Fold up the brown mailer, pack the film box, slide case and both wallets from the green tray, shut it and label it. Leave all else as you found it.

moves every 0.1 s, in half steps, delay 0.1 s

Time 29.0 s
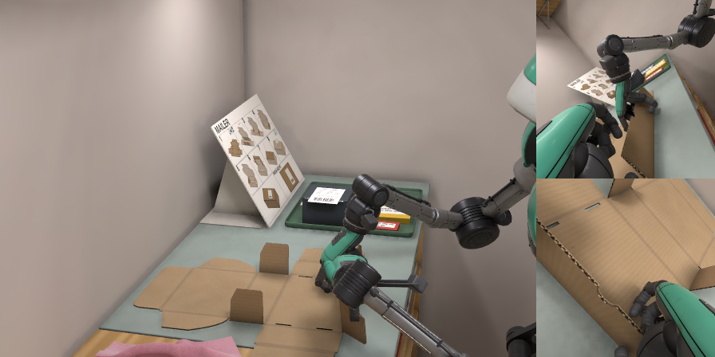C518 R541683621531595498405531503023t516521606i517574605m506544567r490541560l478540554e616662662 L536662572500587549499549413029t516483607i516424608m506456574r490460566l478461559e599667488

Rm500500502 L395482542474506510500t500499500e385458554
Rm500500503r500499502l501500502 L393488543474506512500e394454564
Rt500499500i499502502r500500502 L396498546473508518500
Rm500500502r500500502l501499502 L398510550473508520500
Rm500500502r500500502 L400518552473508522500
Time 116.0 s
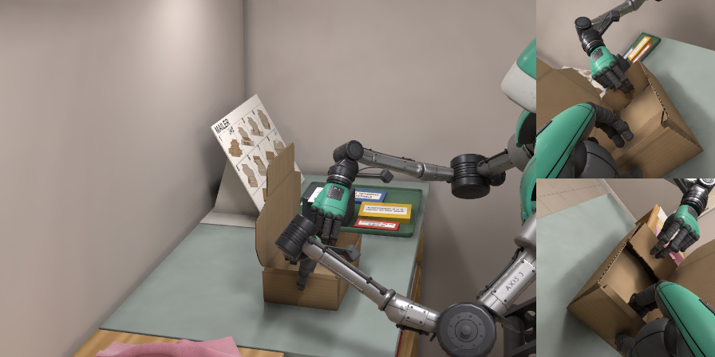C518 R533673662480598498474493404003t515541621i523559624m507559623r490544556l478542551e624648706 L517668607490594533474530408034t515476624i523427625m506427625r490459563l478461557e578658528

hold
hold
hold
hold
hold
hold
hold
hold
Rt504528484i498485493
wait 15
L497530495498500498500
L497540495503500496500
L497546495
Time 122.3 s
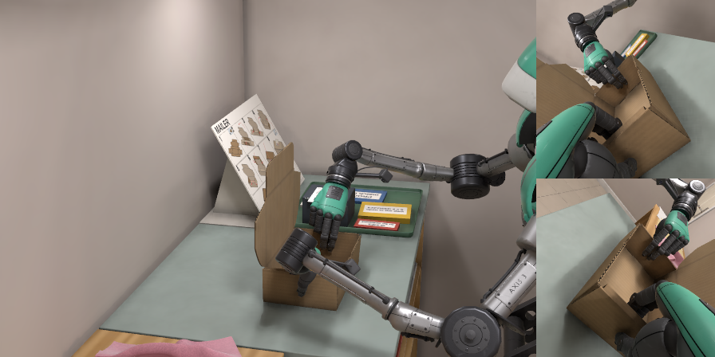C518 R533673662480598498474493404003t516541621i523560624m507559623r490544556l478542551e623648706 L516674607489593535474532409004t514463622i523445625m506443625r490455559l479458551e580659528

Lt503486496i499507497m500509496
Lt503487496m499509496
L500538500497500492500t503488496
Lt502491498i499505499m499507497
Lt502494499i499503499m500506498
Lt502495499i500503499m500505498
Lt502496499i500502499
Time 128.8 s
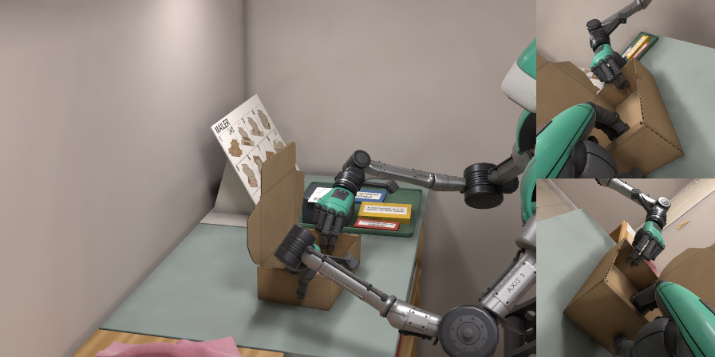C518 R534674662471593476469468410008t515538623i523561625m506561625r490544559l478541552e632654706 L517672606492594534475531408029t515475624i524432625m506431625r490460566l479461560e579659529

R500520502t501514495i499493498m499494497r500499499 L491428491
R500512502t502515494m499493497l500501499 L487414480492496499500
R500504502t502515494i499493498r500500498 L486434468483492493500
R495502503501496494500l500501498 L488458458473490490500
R491502505499492496500i499493498r500500498 L487474452469488490500
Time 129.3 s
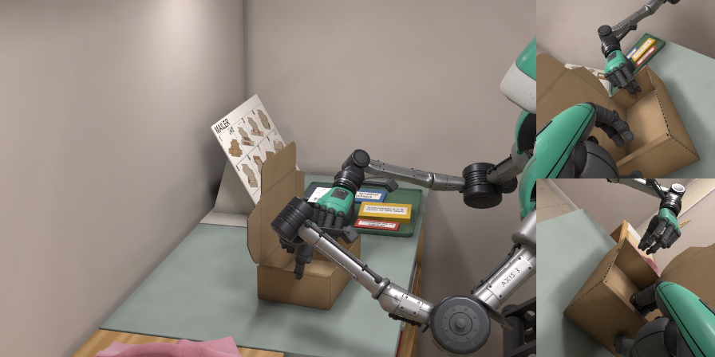C518 R534674662473593477469469410006t515539623i523560624m506560624r490543559l478542552e632654706 L515658602493595529478527406037t514479624i524428625m506427625r490460566l479461560e574653527

R487502506498488498500m500493498 L485482449465486489500
R487504506498488498500t501516494r500500498 L485486449465486489500
R485504506500486498500 L489490462473490490500
R485504506500486498500i499492497m500494497
hold
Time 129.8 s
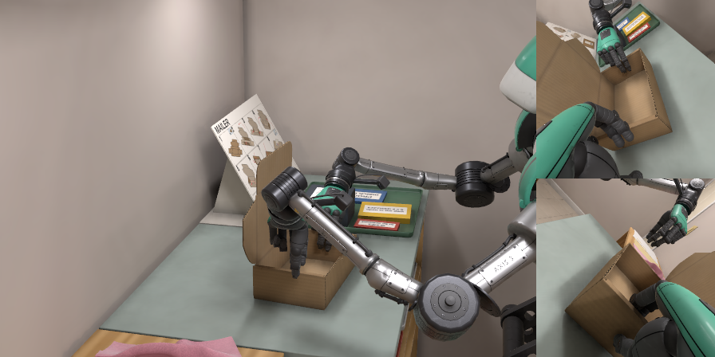C518 R531674663476594474479469407005t516539623i523560625m506559625r490544557l478542551e624652703 L512653589501600501490501400037t514479624i524428625m506427625r490460566l479461560e568643525

R496506501
hold
hold
hold
R500514500
R500520500
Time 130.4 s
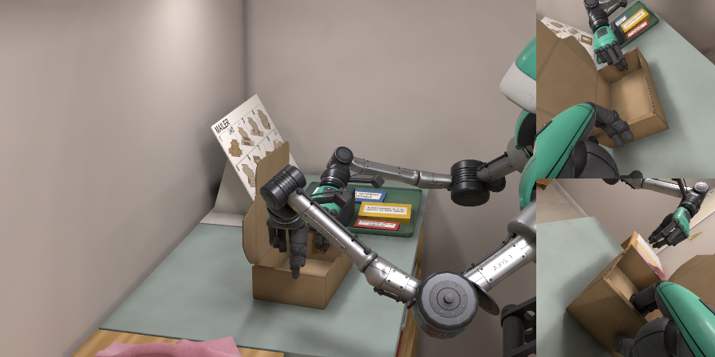C518 R530674664477594474481469407005t516539623i524560625m506559624r490544557l478542551e623651703 L512654589501600500490501400037t514479624i524428625m506427625r490460566l479461560e568643525

R500522500
hold
R500522500501498496500
hold
hold
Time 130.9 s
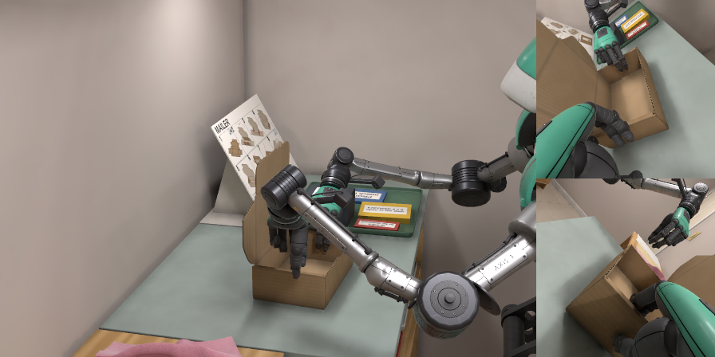C518 R530674664476593473481469407005t516539623i524560625m506559624r490544557l478542551e624651703 L512653589501600500490501400037t514479624i524428625m506427625r490460566l479461560e568643525

R500508500t501512496i499494498m500495498
R500496500t500504498i500498499m500498499
R498494500t500499500i500501500m500501500
Rt500499500i500501500
Rt500499500i500502500m500502500
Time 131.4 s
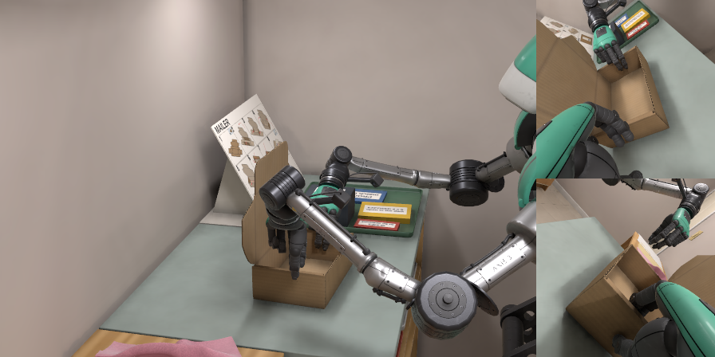C518 R530674664477594474481469407008t517538623i524562625m506560625r490544556l478542551e623651703 L512654589501600500490501400037t514479624i524428625m506427625r490460566l479461560e568643525

R504490499t500498500i500502500m500502500
R510454501t499493500i500505500m500506500r500499502l500499501
R516416500500502500500t499486500i500511500m500511500r500500503
R515416492501512496500t499484501i500512501m500512501r500499504l501498505
R513444478503522490500i500507501r500497506l500499504e510484518
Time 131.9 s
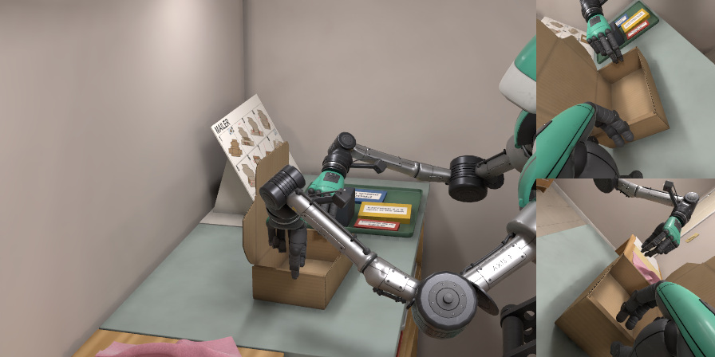C518 R532661663477594474478469407033t515524624i524573625m506571625r490543559l478541553e623648706 L512654589501600500490501400037t514479624i524428625m506427625r490460566l479461560e568643525

R507474467504530486500i500503500m500504500l501499506e512490514
R503488462506536487500r500498503
R504494460506538487500t500499500m500501500r500500502l501499503
R504494460506538487500t500499500r500500502
R504494460504538486500l500500501
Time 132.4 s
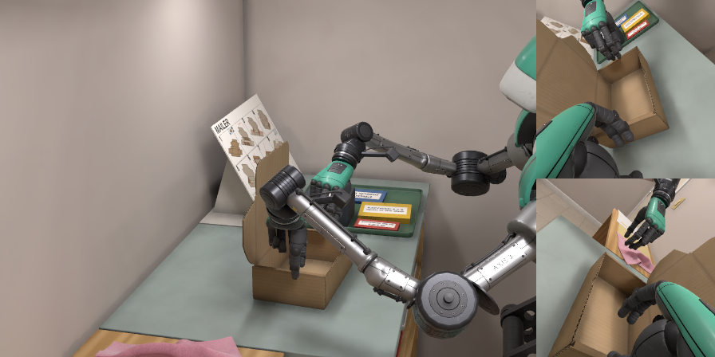C518 R534657655482597484451477416042t515519624i524576625m506576625r490540565l479539559e625646708 L512654589501600500490501400037t514479624i524428625m506427625r490460566l479461560e568643525

R504494460504538486500
R504492460506538487500
R504492460506538485500
R504492460506538485500
R502492460506538487500
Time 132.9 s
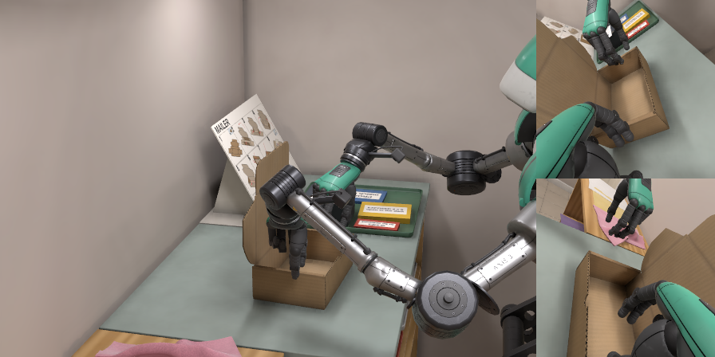C518 R535655646491599494424489436043t515518624i524576625m506576625r490540566l479539560e622646706 L512654589501600500490501400037t514479624i524428625m506427625r490460566l479461560e568643525

R501494462506540487500
R503494464506536487500
R503496476503524490500
hold
hold
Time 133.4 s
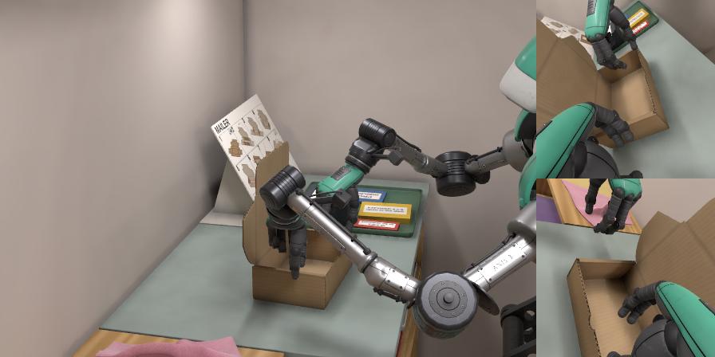C518 R536654638500600499409500459043t515518624i524576625m506576625r490540566l479539560e613644700 L512654589501600500490501400037t514479624i524428625m506427625r490460566l479461560e568643525

hold
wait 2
R502498500
R504498501
R504498501
hold
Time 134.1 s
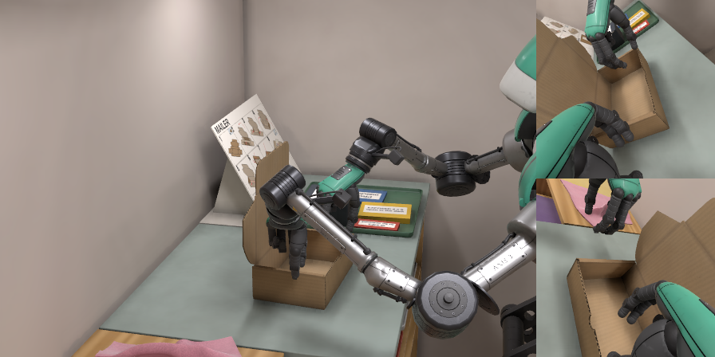C518 R536654638500600499409500459043t515518624i524576625m506576625r490540566l479539560e613644700 L512654589501600500490501400037t514479624i524428625m506427625r490460566l479461560e568643525

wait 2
B505506494
B513515483
B520524473
B521525472
B517520478
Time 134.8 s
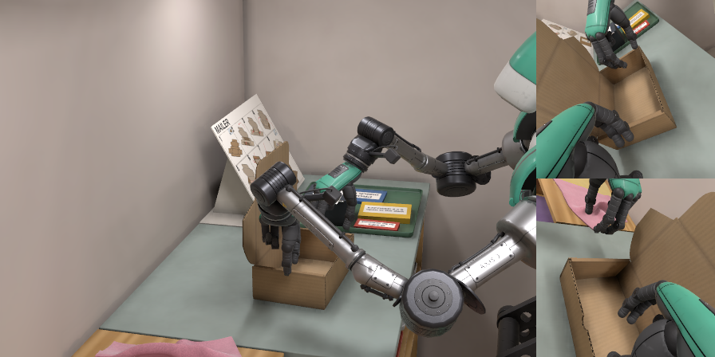C518 R531654640500600499407500464043t515518624i524576625m506576625r490540566l479539560e611644697 L505654592501600500485500401037t514479624i524428625m506427625r490460566l479461560e555643525

hold
hold
hold
hold
hold
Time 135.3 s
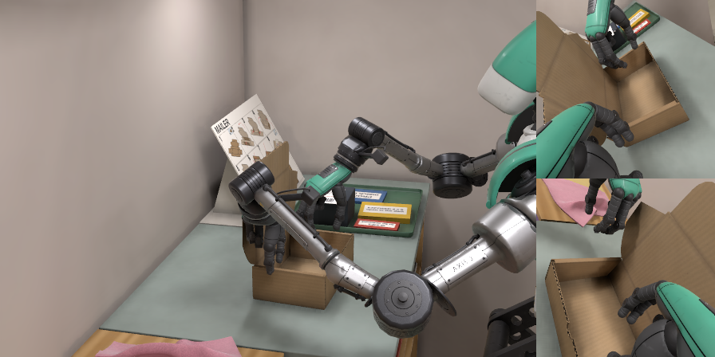C518 R529654641500600499406499467043t515518624i524576625m506576625r490540566l479539560e611644697 L501653594501600500482500402037t514479624i524428625m506427625r490460566l479461560e552643525

hold
hold
L504496501
hold
hold
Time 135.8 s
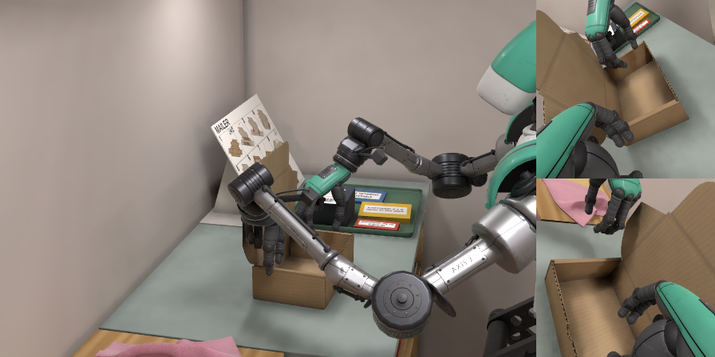C518 R529654641500600499406500466043t515518624i524576625m506576625r490540566l479539560e610644696 L501654593501600500482501402037t514479624i524428625m506427625r490460566l479461560e551643525

R498500498500502500500 L498500500500498498500t501502500i500498500m500499500
R491504491500514500500 L488496498505488491500t501503500i500497500m500497500
R482508481502526500500 L479492495510478483500
R475512476502532500500 L473492492515472478500
R473512476502534500500 L473494492516470476500
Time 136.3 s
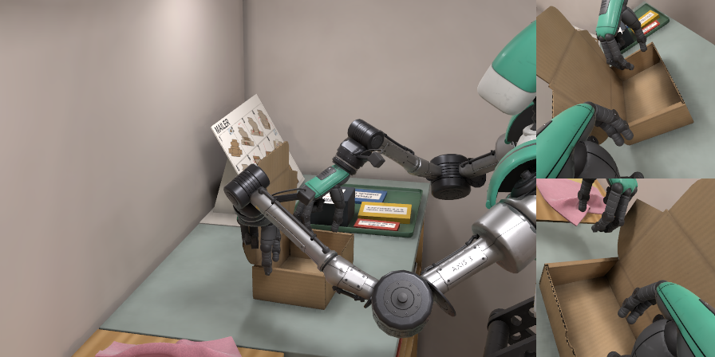C518 R527655639500600499403500475043t515518624i524576625m506576625r490540566l479539560e608645694 L499653593507600504490505401042t515481624i524425625m506425625r490460566l479461560e551643526

R477516478502532500500 L473494494514470476500
R480524481502524500500 L475492494514470476500
R488550488500500500500 L475492494513470478500
R497566493500482502500 L473494492513470478500
R502552500500482502500 L475494492513470478500
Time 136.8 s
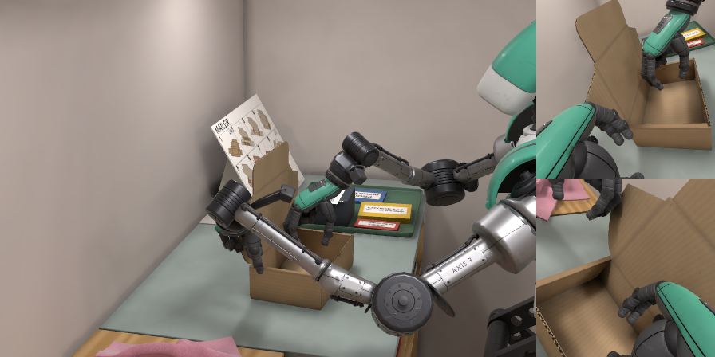C518 R521661634500600500400500495043t515518624i524576625m506576625r490540566l479539560e604646688 L492651592525595521519517403043t515482624i524425625m506424625r490460566l479461560e551643526

R502520500 L475494492516470476500
R500502500500498500500 L475494492515470478500
R500506500500496500500 L471496494513472478500
R500534500500486500500 L457498506510478483500
R502562502500476500500 L442502524508486489500
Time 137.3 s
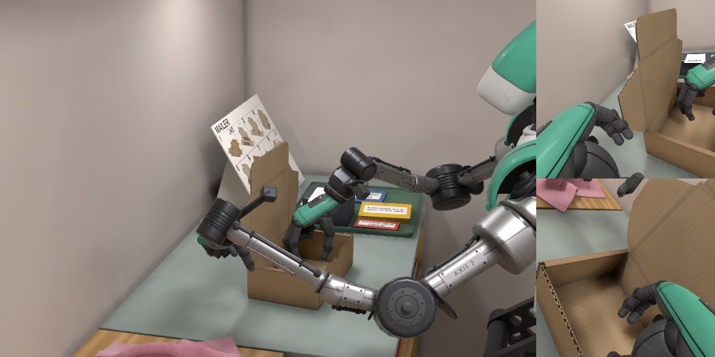C518 R521668634500600500401500486043t515518624i524576625m506576625r490540566l479539560e607649689 L486649591535584540546522414043t515482624i524425625m506424625r490460566l479461560e552645526

R502564502500480500500 L446504551503492494500
R500544500 L463506572
R500530498 L497506589
R502524498 L523504592
R502522500 L525504564
